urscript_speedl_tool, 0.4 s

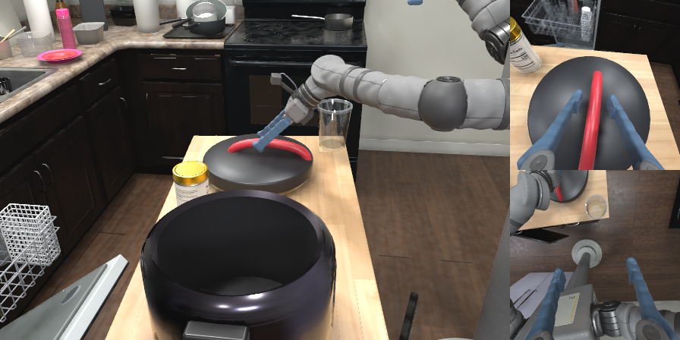R 381 203 1265, 0 100 0, 3 0 100, 124. L 4 542 1153, -67 73 13, 20 0 98, 50. Camera 1543, -1 48 88, 100 3 0

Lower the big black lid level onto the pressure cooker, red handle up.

speedl(in_tool([0.000, 0.000, 0.000, 0.00, 0.00, 0.00]), a=5) # right
rq_move(0) # right
speedl(in_tool([-0.006, -0.001, 0.013, 0.00, 0.00, 0.00]), a=5) # left
rq_move(234) # left
